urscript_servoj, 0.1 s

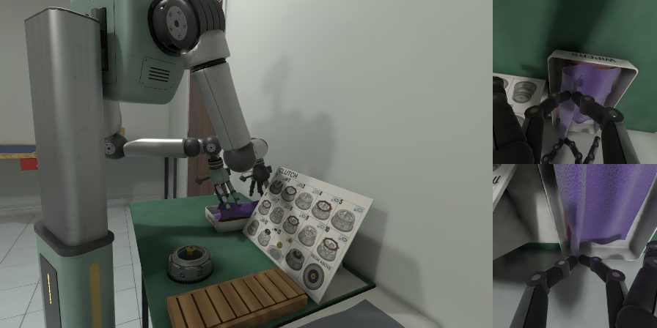R joints 20 10 -27 81 -27 -93 -13, 561 -182 107, 15 -29 -95, 46 87 -19, 0, tips 0 -5 142, 23 102 129, 0 13 146, -23 102 129. L joints 2 2 -48 98 -5 -85 -61, 387 -82 106, 18 -14 -97, 40 91 -6, 0, tips 0 4 142, 23 -102 129, 0 -13 146, -23 -102 130. Torso joints 942. Base. Camera -353 -710 458, 80 57 -19, 59 -81 7
servoj([0.3462, 0.1771, -0.4721, 1.4079, -0.4737, -1.6272, -0.2304]) # right
rq_move(255) # right
set_thumb([0.000, -0.005, 0.142]) # right
set_index([0.023, 0.102, 0.129]) # right
set_middle([0.000, 0.013, 0.146]) # right
set_ring([-0.023, 0.102, 0.129]) # right
servoj([0.0392, 0.0274, -0.8307, 1.7148, -0.0790, -1.4889, -1.0615]) # left
rq_move(255) # left
set_thumb([0.000, 0.004, 0.142]) # left
set_index([0.023, -0.102, 0.129]) # left
set_middle([0.000, -0.013, 0.146]) # left
set_ring([-0.023, -0.102, 0.130]) # left
set_torso([0.942])
set_base([0.000, 0.000, 0.0000])

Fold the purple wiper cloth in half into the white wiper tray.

servoj([0.3430, 0.1751, -0.4729, 1.3974, -0.4666, -1.5811, -0.2249]) # right
set_thumb([0.000, -0.001, 0.140]) # right
set_index([0.023, 0.103, 0.130]) # right
set_middle([0.000, 0.008, 0.144]) # right
servoj([0.0366, 0.0383, -0.8188, 1.7084, -0.0885, -1.4721, -1.0728]) # left
set_thumb([0.000, 0.002, 0.141]) # left
set_index([0.023, -0.102, 0.130]) # left
set_middle([0.000, -0.008, 0.145]) # left
set_ring([-0.023, -0.103, 0.129]) # left
set_base([0.000, 0.000, -0.0001])
